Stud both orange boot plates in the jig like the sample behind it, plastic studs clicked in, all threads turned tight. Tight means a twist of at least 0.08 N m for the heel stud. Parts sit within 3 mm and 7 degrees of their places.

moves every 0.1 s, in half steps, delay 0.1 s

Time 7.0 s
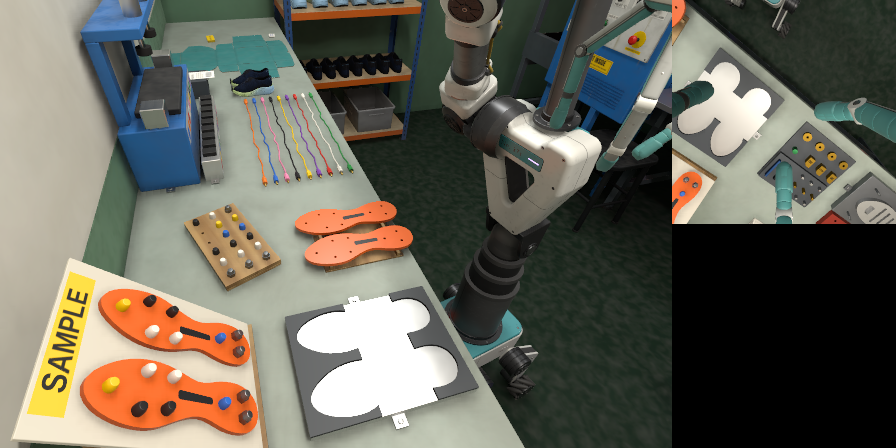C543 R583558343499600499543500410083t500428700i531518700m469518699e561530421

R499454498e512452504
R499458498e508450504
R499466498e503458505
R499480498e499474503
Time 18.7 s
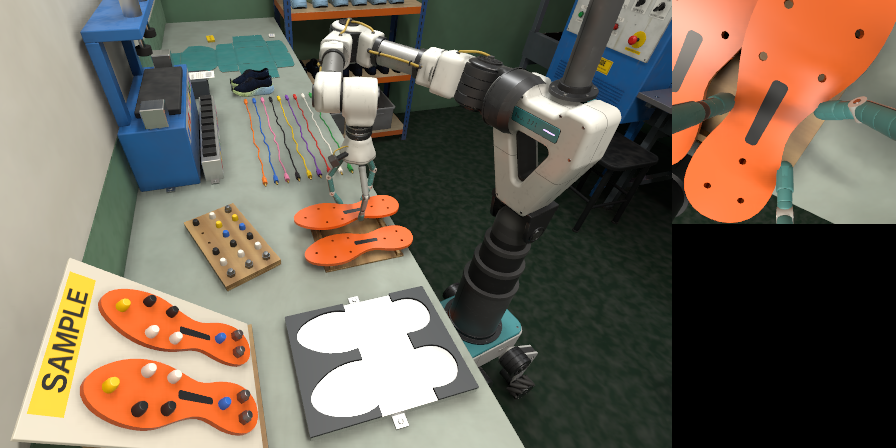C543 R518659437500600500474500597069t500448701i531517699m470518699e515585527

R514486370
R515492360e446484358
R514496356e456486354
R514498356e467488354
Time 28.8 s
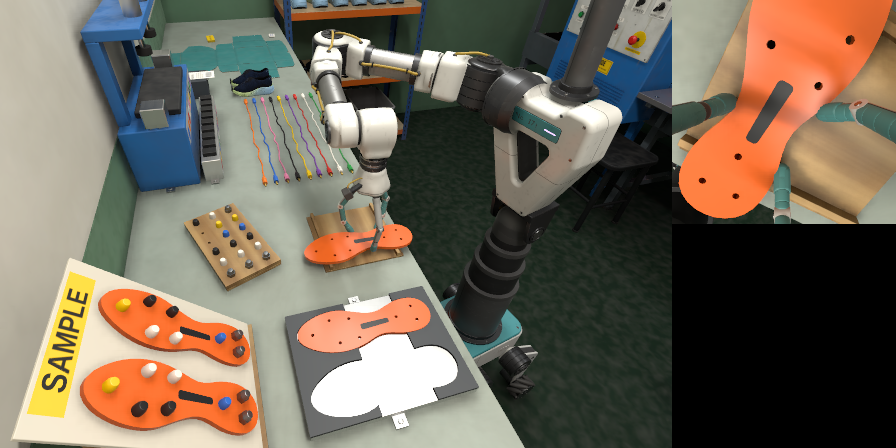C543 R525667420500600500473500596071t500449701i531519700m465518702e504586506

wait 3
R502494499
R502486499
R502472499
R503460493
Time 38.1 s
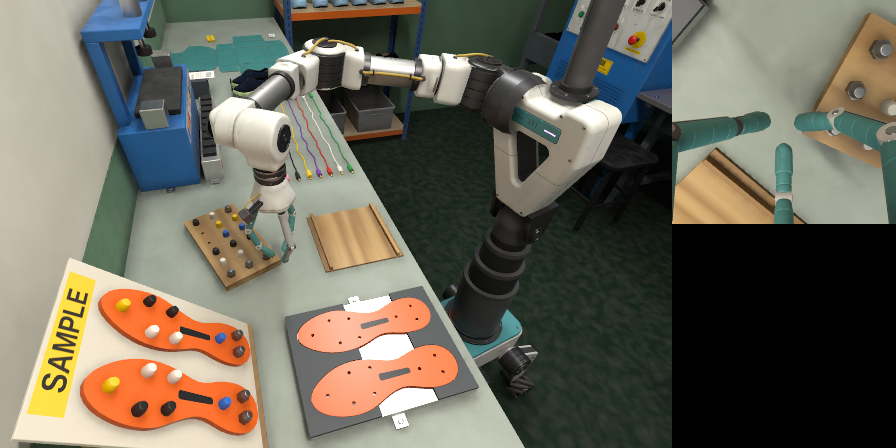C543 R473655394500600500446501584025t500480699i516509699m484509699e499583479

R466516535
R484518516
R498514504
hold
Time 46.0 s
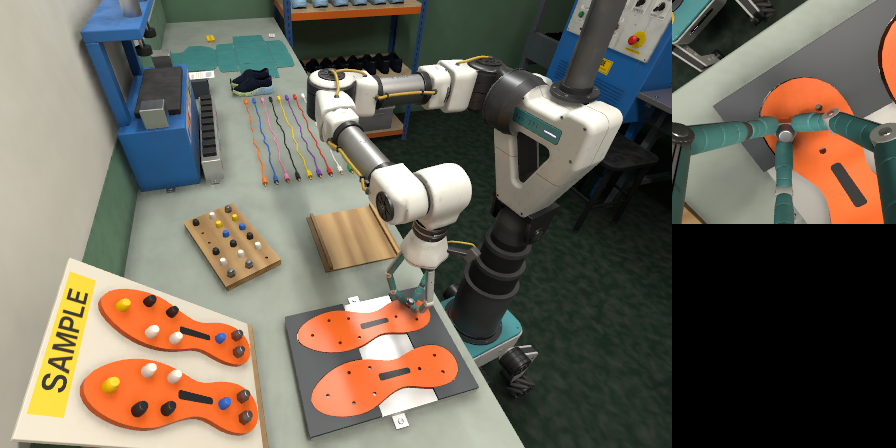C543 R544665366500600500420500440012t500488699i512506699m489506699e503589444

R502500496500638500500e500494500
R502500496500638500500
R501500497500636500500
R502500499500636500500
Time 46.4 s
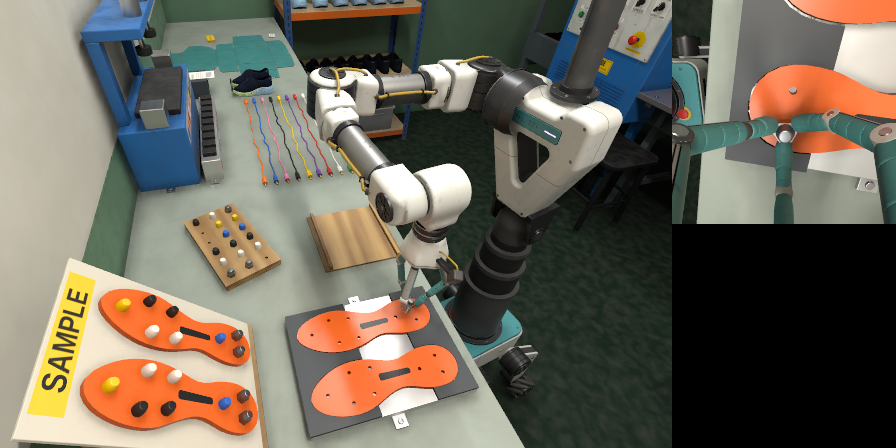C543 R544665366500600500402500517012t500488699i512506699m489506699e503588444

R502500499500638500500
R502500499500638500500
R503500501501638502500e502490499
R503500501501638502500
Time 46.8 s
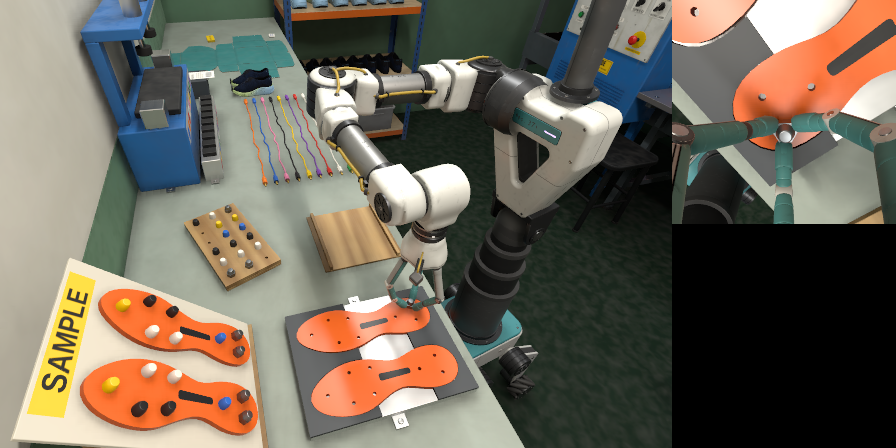C543 R544665366501600500445500584012t500488699i512506699m489506699e503587444

R503500501501638502500i482491493m516489493
R503500501500636500500
R502500499500636500500
R503500498500638500500
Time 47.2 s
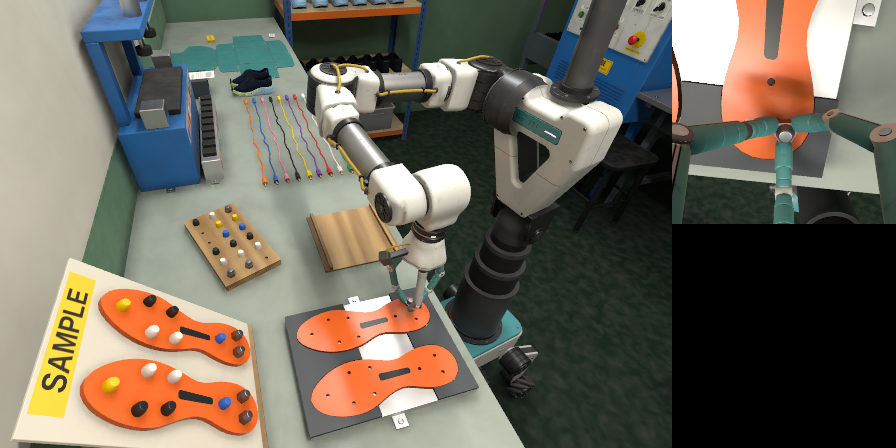C543 R544665366500600500524500597012t500488699i512507699m489506699e503586444

R503500498500638500500
R504500499500638500500e501488502
R503500501500636500500
R503500501500638500500
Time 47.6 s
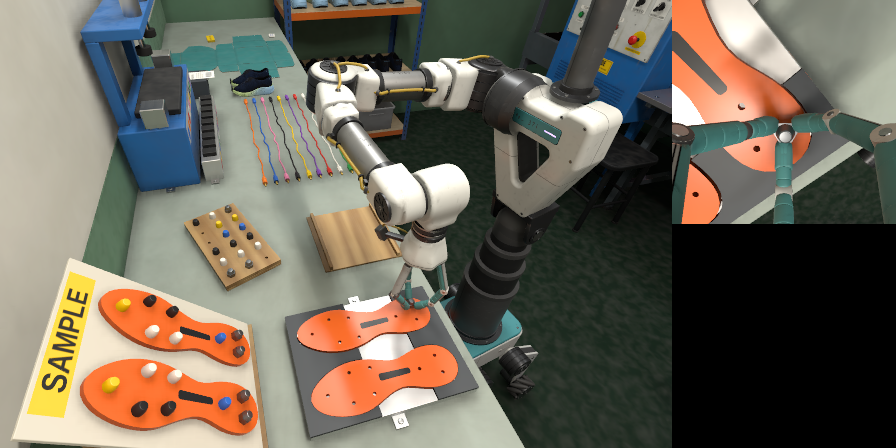C543 R544665366500600500587500549012t500488699i512507699m489506699e503585444

R503500501500638500500
R503500498500638500500
R503500498502636499500
R503500498502630499500
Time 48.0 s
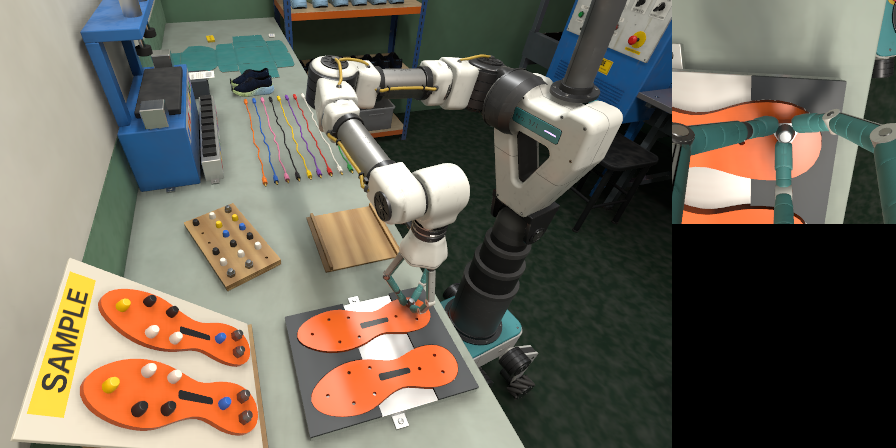C543 R544665366500600499595500470012t500488699i512507699m489506699e504582444

R503500498500592500500
R503500498500548500500
hold
hold
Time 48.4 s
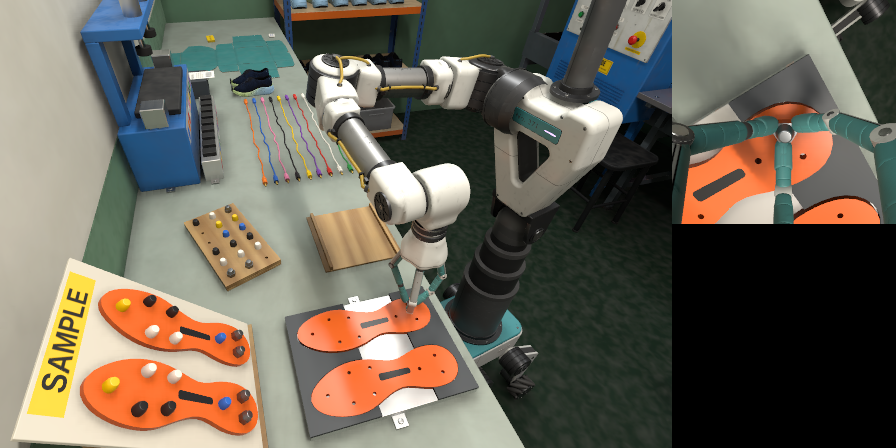C543 R544665366500600500569500427012t500488699i512506699m489506699e504581444

hold
R502498499500500500500
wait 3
Rt500512496i485491494m514490494
Rt500505499i493496498m506496498
Rt500499500i501500500m499500500
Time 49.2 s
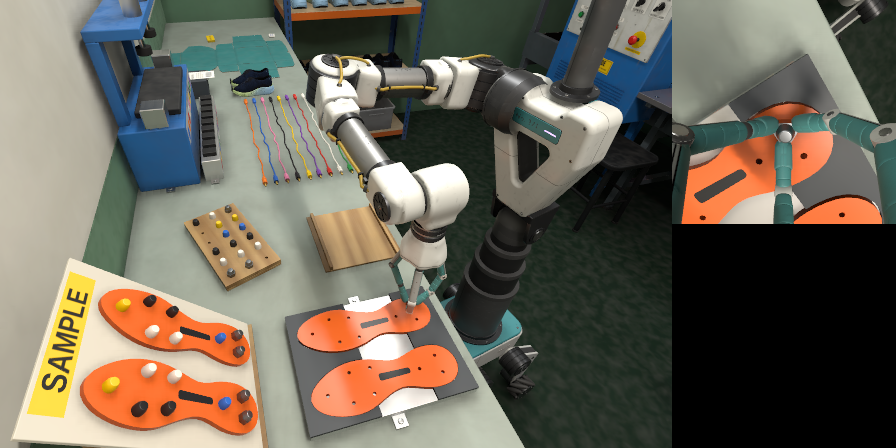C543 R544665366501600500568499427014t500487700i513507700m488506699e504581444

Ri501501500m499501500
Rt500499500i501501500m499501500
Rt500498500i501501500m498501500
Rt500497500i502502500m497501500
Rm498501500
Rt500498500i501500500m499501500
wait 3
R504498499500498500500
R504500499500478500500
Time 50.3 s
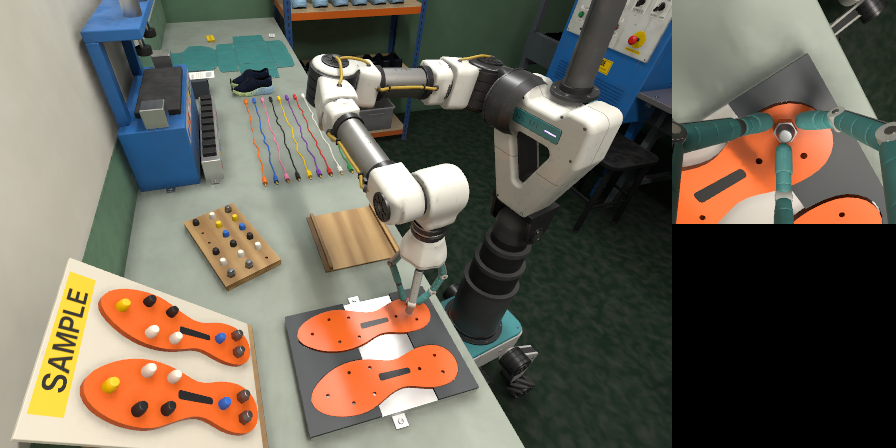C543 R544665366501600500568499427022t500483700i516509700m485508700e504581444

R503500498500450500500
R503500498500414500500
R502500499498388501500
R503500501498370501500
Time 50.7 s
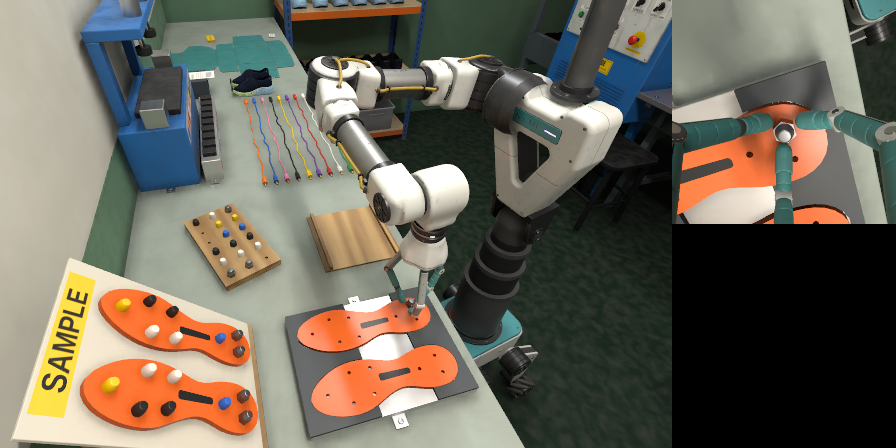C543 R544665366501600500588499453022t500483700i516509700m485509700e504582444

R503498501498364501500
R503498498501360502500
R503498498501360502500
R503498498501360502500
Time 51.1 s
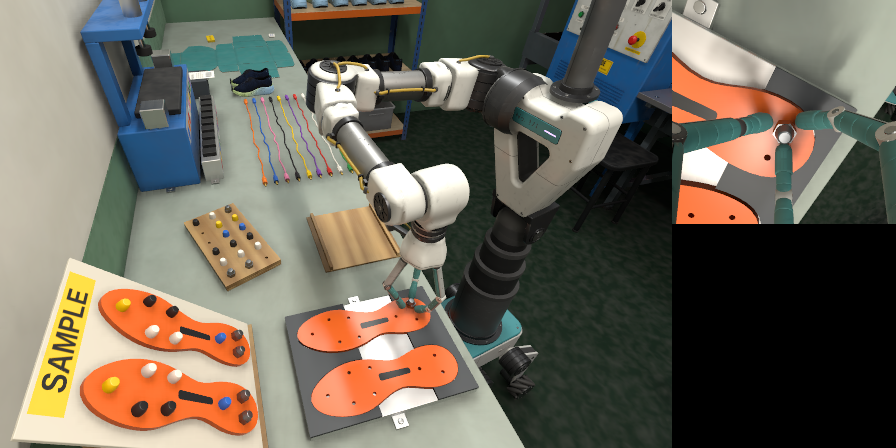C543 R544665366500600500595500532022t500483700i516509700m485509700e503585444

R502498499500360500500e498508504
R502498499500360500500
R502498499500362500500
R503498501500362500500
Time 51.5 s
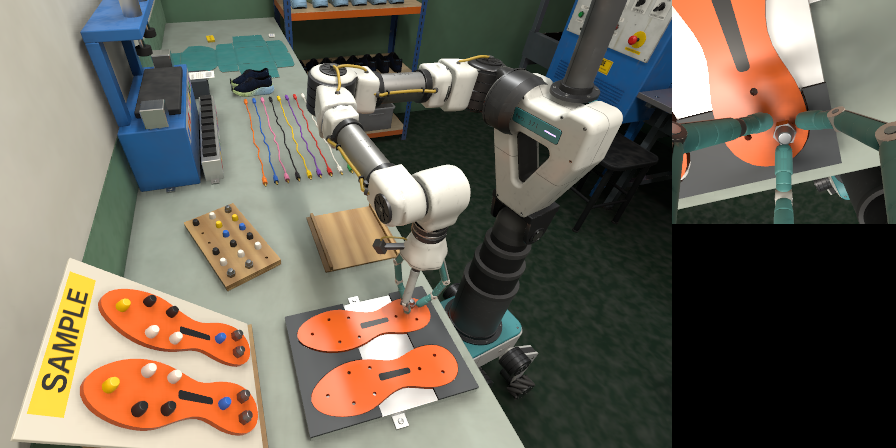C543 R544665366500600500540500592022t500483700i516509700m485509700e503586444

R503498501500362500500
R503498501500360500500
R503500498500360500500e500502500
R503500498500360500500
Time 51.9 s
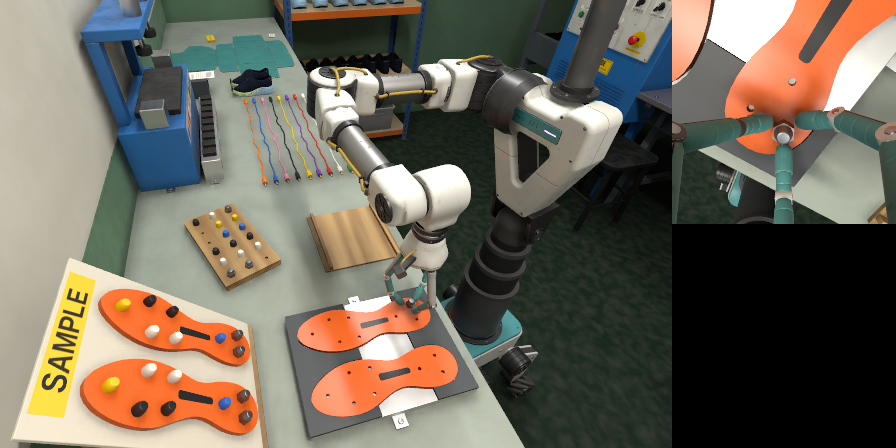C543 R544665366500600500460500592022t500483700i516509700m485509700e503587444

R503498498500360500500
R503498501500360500500
R503498501500360500500
R502498499500362500500
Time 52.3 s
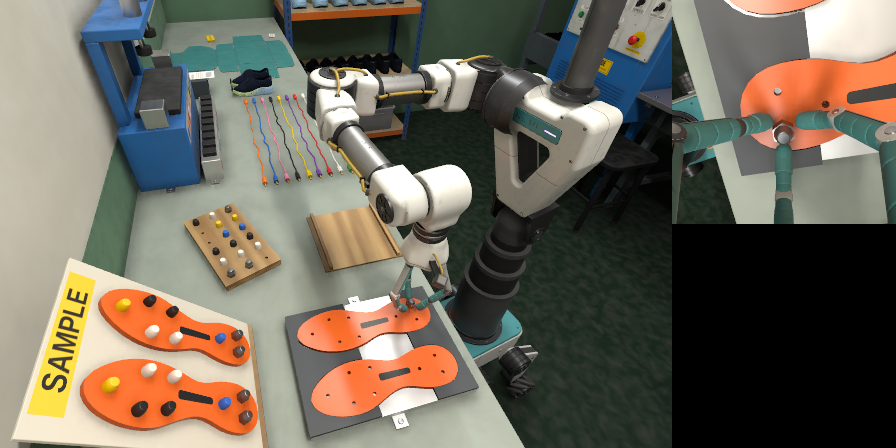C543 R544665366500600500405500532022t500483700i516509700m485509700e503588444

R502498499500362500500
R502498499500360500500
R503498501500360500500
R503498501500360500500
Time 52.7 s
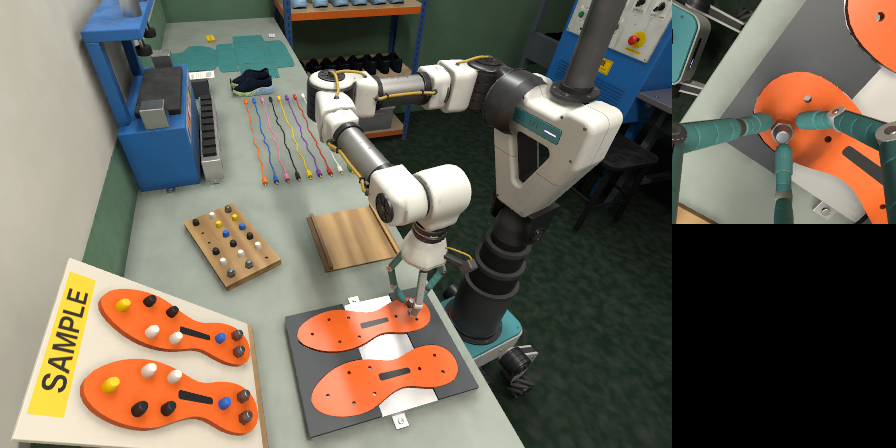C543 R544665366500600500413500451022t500483700i516509700m485509700e503589444

R502496499500364500500e499500503
R502496499500398500500
R503498498500442500500
hold
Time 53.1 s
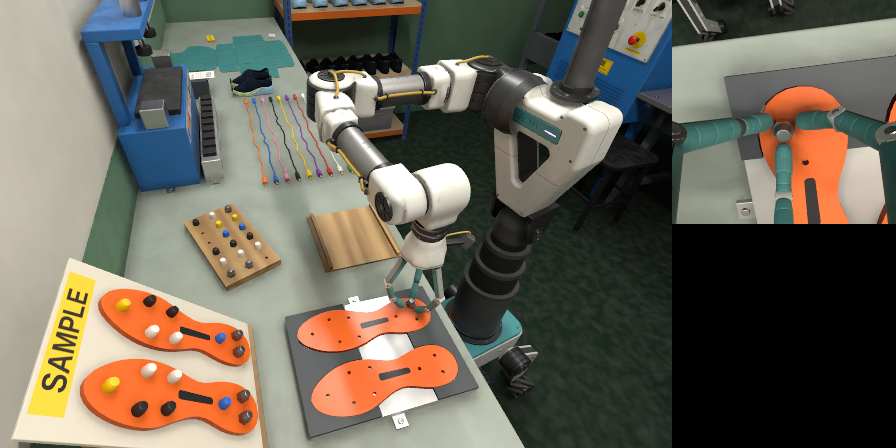C543 R544665366500600499467499406022t500483700i516509700m485509700e503589444

hold
R502498499
Rt500502500i498499500m502499500
Rt500506500i495498500m505498500
R503496501i495498500
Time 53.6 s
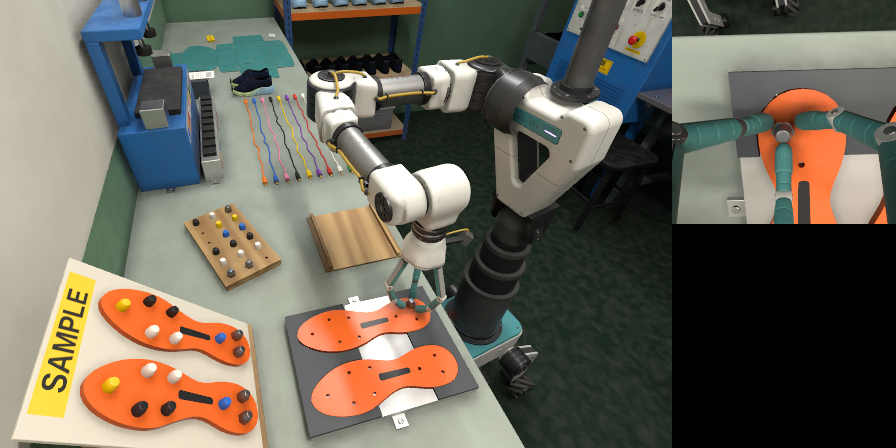C543 R544665366500600499471500404020t500484700i515508700m486508700e503589444

Rt500501500i495497500m504497500
R503496498500504500500t500504499i497498499m503498499
R503496498500540500500t500509497i491494496m509494496
R502498499501586502500t500515495i485491493m515491493
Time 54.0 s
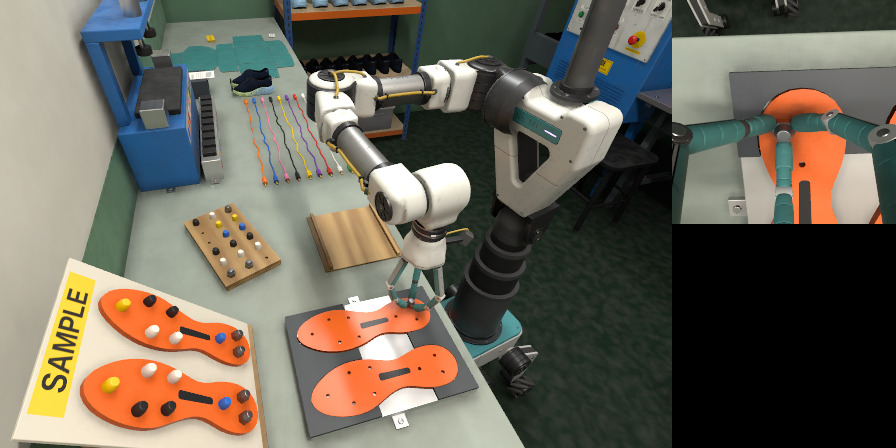C543 R544665366500600500470500405014t500486700i512507700m488507700e503589444

R502498499501624502500t500516494i482490492m518489492
R502498499500640500500
R503498498500646500500m516489493
R502498499500648500500t500514495e499492503
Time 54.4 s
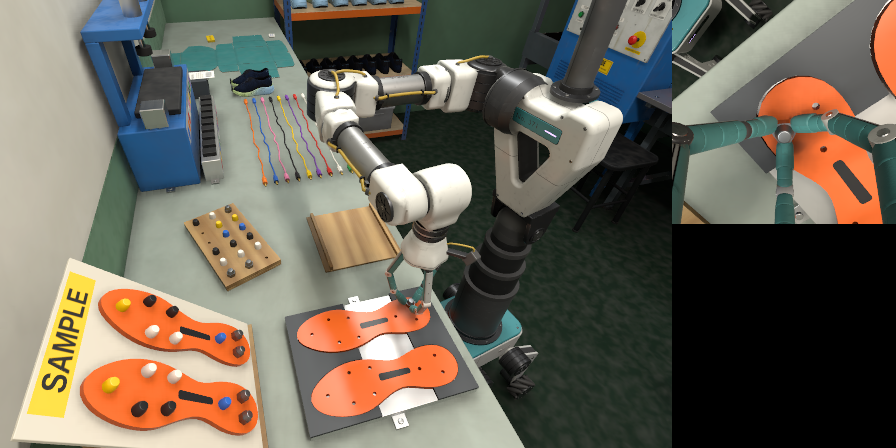C543 R544665366500600500415500447012t500488699i511506699m490507699e503589444

R504498499500648500500
R504498499500646500500
R504498499500646500500
R502498499500646500500
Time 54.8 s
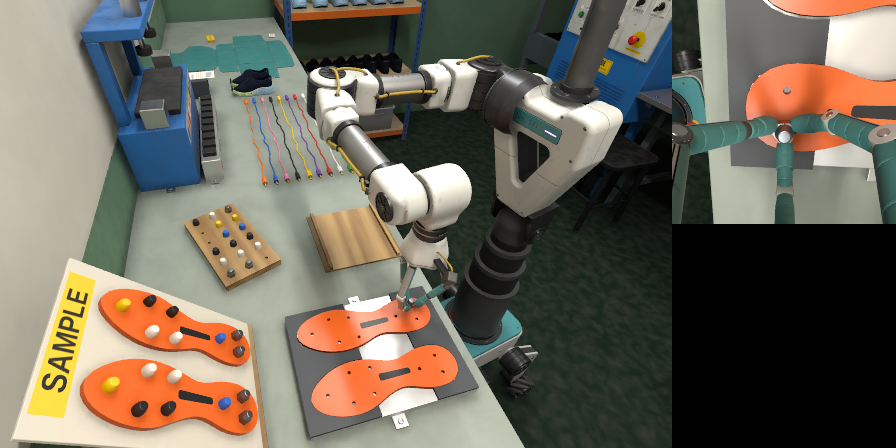C543 R544665366500600500405500531012t500488699i511506699m490507699e503588444

R502498499500646500500
R502498499501646502500
R502500499501646502500e499488503
R502500499500646500500
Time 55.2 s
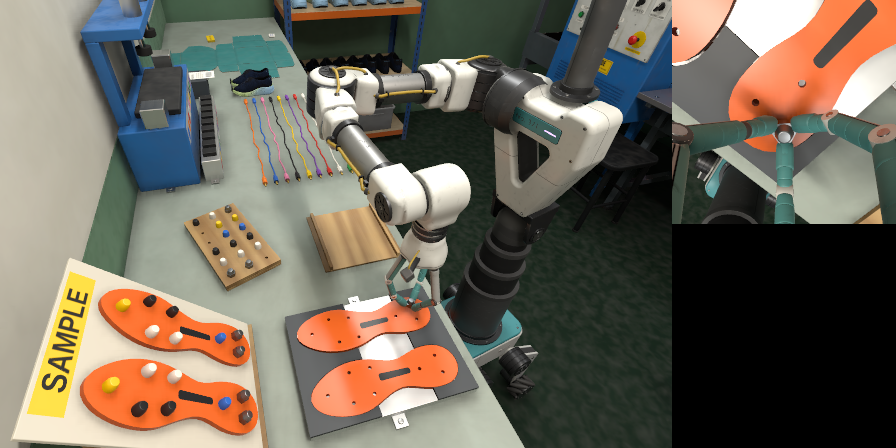C543 R544665366500600500463500593012t500488699i511506699m490507699e503587444

R502498499500646500500
R503496501500648500500
R504498499500648500500i482491492m516488492
R504498499500646500500
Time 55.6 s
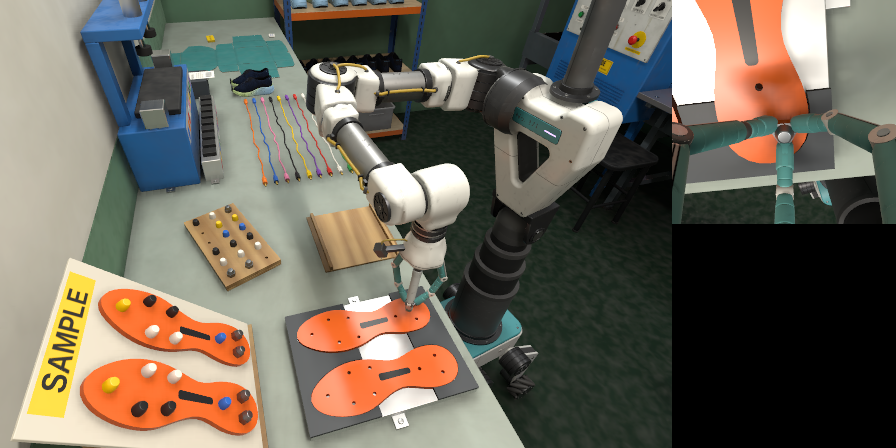C543 R544665366500600500547500588012t500488699i511506699m490507699e503585444

R502498499500646500500
R502498499500646500500
R502498499501646502500e502486499
R503498498502646499500
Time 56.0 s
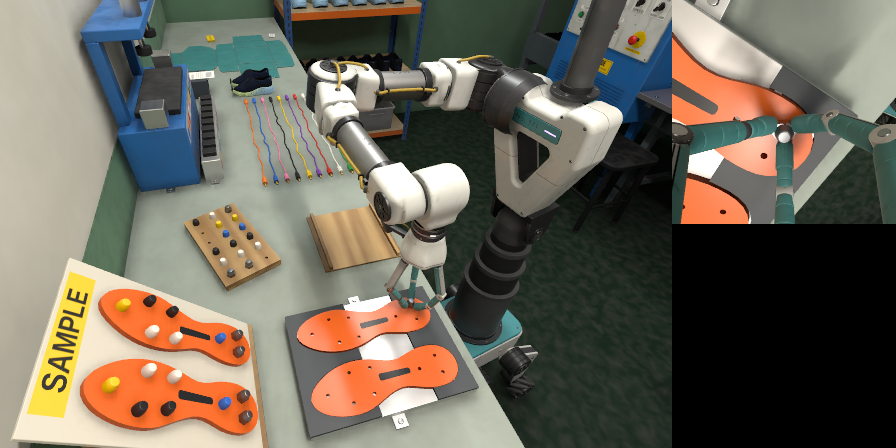C543 R544665366500600499598500521012t500488699i511506699m489507699e503584444

R503498498500646500500
R503498498500644500500
R503498501500608500500
R504498499500560500500
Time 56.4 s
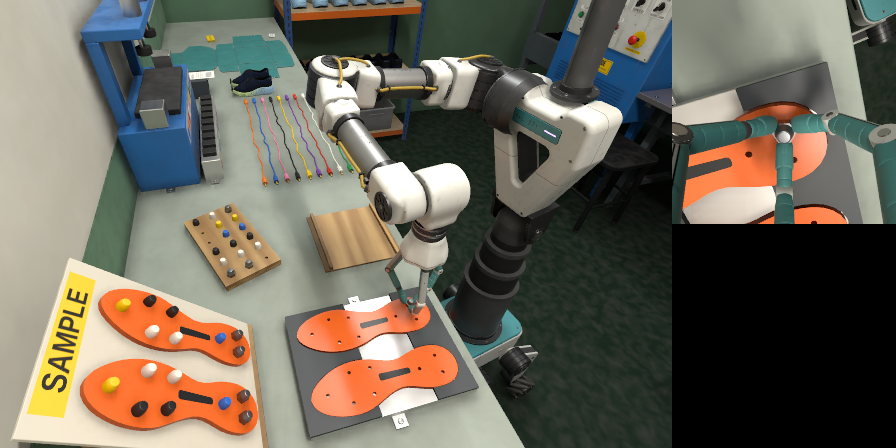C543 R544665366500600500580500439012t500488699i511506699m489506699e504582444

R502498499500522500500
hold
hold
Rt500512496i485493494m514490494
Rt500505499i494497498m506496498
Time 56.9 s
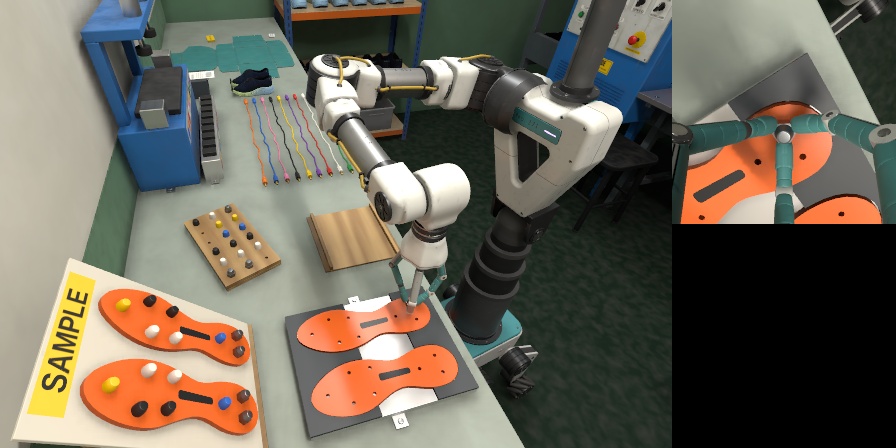C543 R544665366500600500568500427013t500487700i511507699m489507699e504582444

Rt500499500i501500500m499500500
Rt500499500i501500500m499500500
Rt500499500i501501500m499501500
Rt500498500i501501500m498501500
Rt500497500i502502500m498501500
Ri502501500
hold
Rm499500500
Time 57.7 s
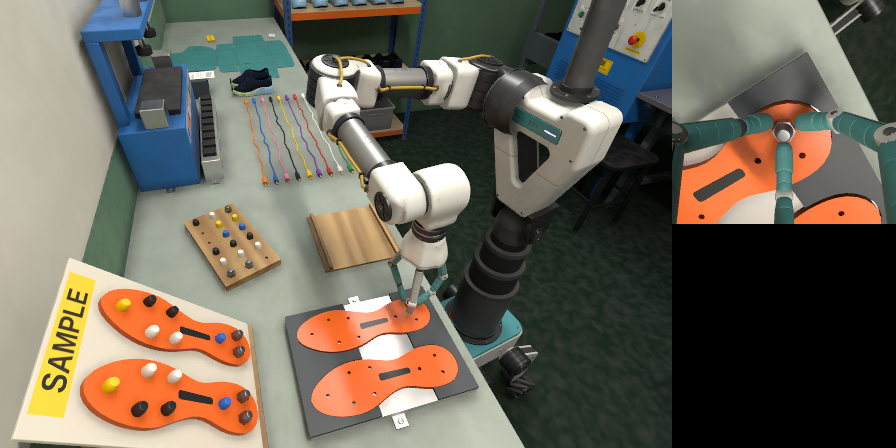C543 R544665366500600500568500427022t500482700i515509700m485508700e504582444

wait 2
R504500499500498500500
R504500499500478500500
R503498501500450500500
R502498499500416500500
R502498499500388500500e500504500
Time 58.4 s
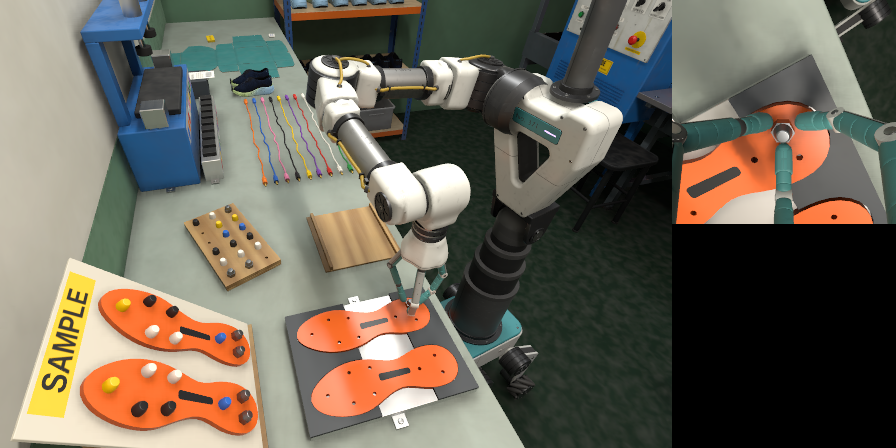C543 R544665366500600499576499435022t500482700i515509700m485508700e504582444

R503498498500370500500
R503498498500362500500
R503498501500360500500
R503498501500360500500
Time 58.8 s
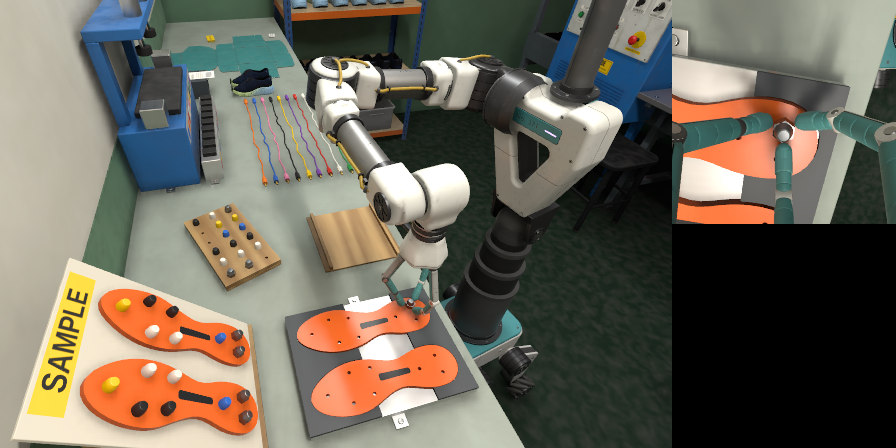C543 R544665366501600500600499501022t500482700i515509700m485508700e504583444

R502498499498360501500
R503498498498362501500
R502500499498362501500
R503498501500360500500
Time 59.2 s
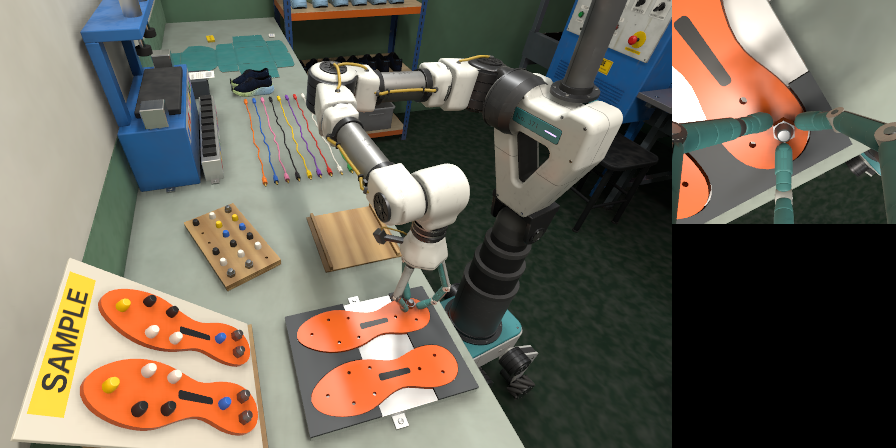C543 R544665366501600500566500575022t500482700i515509700m485508700e503585444

R503498501500360500500
R504498499500360500500e500502500
R503498498500360500500
R502498499500360500500
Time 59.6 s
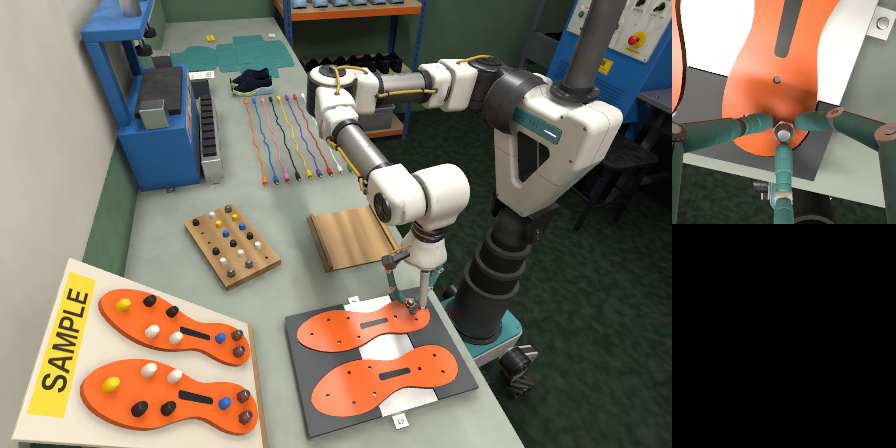C543 R544665366501600500490500599022t500482700i515509700m485508700e503587444

R502498499498362501500
R503500501498362501500
R503498501500360500500
R503498498500360500500
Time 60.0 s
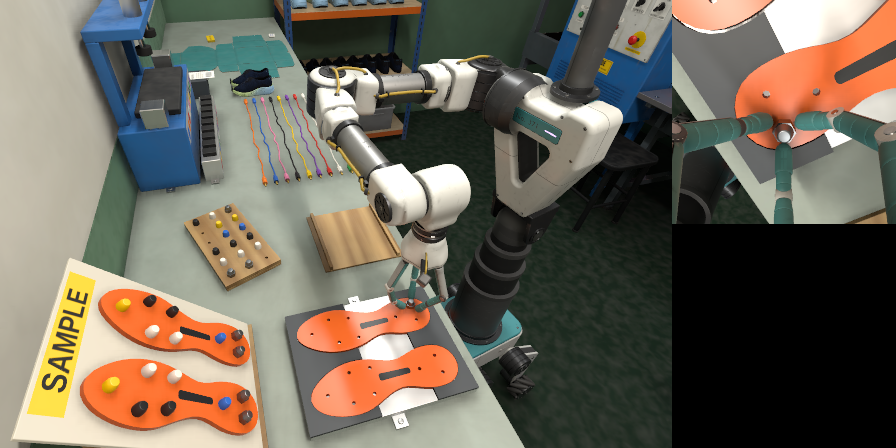C543 R544665366500600500420500560022t500482700i515509700m485508700e503587444

R503498498500360500500
R502498499500362500500
R503498501500360500500
R502498499500360500500e497500507
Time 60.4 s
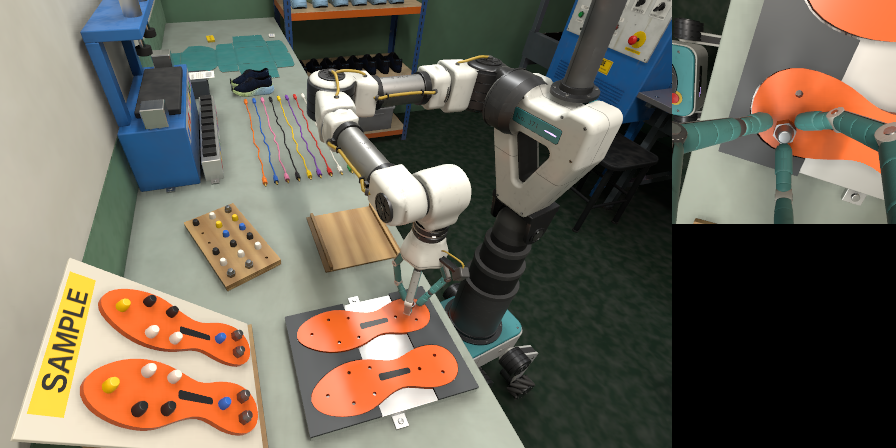C543 R544665366500600500402500481022t500482700i515509700m485508700e503589444

R502500499500360500500
R502498499500364500500
R503498501500398500500
R503498501500444500500
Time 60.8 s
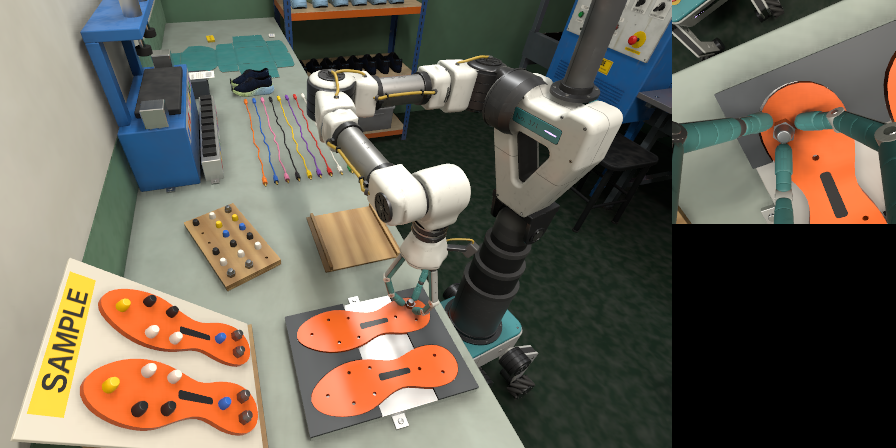C543 R544665366500600500448500414022t500482700i515509700m485508700e503589444

hold
hold
hold
Rt500503500i498499500m502499500
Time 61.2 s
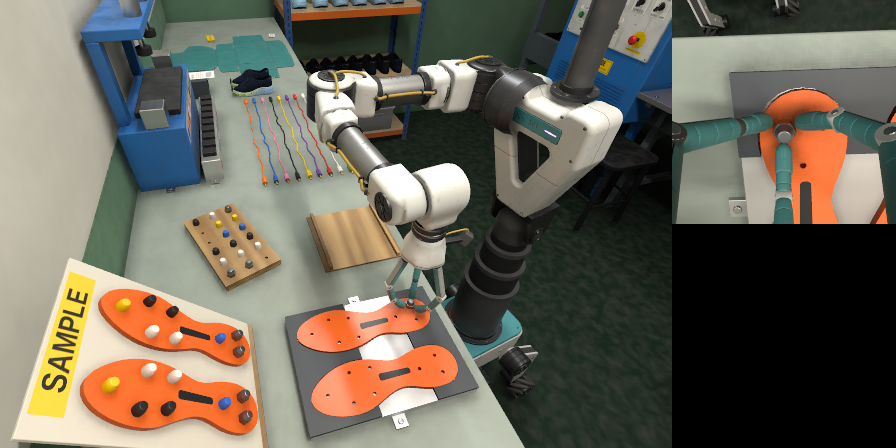C543 R544665366500600500471500404022t500482700i515509700m485508700e503589444

Rt500506500i495497500m505498500
Rt500506500m505498500
Rt500506500i495497500m501500500
Rt500505497i494497497m506496497
Rt500510495i488493494m513492494
Rt500514494i482489492m519489492
R503498498i483490493
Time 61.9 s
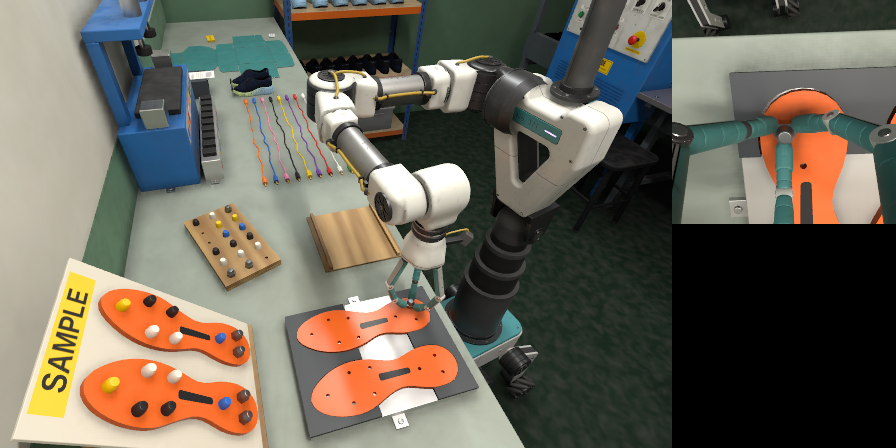C543 R544665366500600500470500404013t500488699i511507699m488507699e503589444

R503498498500502500500
R503498498500538500500
R503498498500586500500m517490493
R503498498501624502500
R503498498501640502500
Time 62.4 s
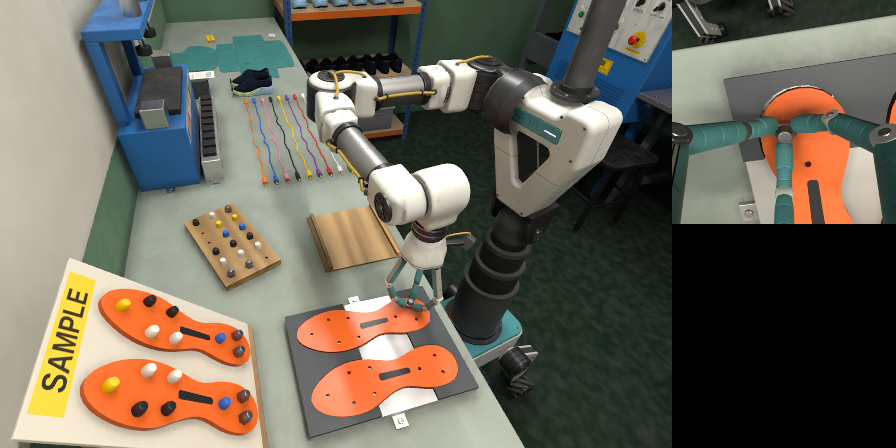C543 R544665366500600500452500412012t500488699i511506699m489507699e503589444

R502498499501644502500
R502498499500646500500e499492503
R502498499498646501500
R502498499498648501500
